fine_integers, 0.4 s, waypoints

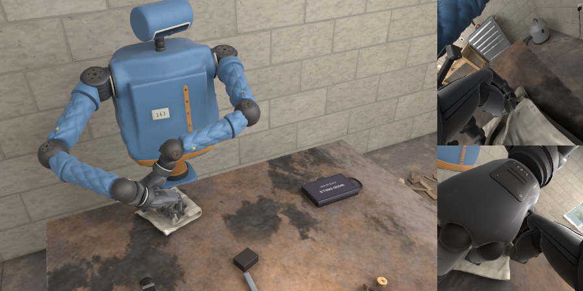R 503 -130 46, -2 18 -98, -12 98 18, 3, tips 17 39 122, 25 59 124, 6 59 124, -14 43 56. L 421 -192 45, -1 0 -100, -12 99 0, 0, tips 16 -40 123, 24 -57 124, 6 -55 123, -14 -43 56. Camera 1427 -300 873, -80 29 -53, 37 93 -5
50254,-13038,4644,1927,-31098,-2789,311,1731,3948,12207,2459,5901,12434,560,5918,12443,-1354,4261,5643,42091,-19243,4520,1954,-31288,0,0,1646,-3962,12278,2435,-5656,12448,560,-5472,12332,-1353,-4253,5627

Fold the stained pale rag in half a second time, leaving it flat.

50568,-13540,3994,1907,-31125,-2768,0,1864,4977,11824,2365,5223,12214,560,5265,12127,-1334,4186,5708,42208,-19859,3874,1951,-31315,47,0,1866,-5297,11776,2337,-4959,12213,560,-5100,12137,-1341,-4239,5645
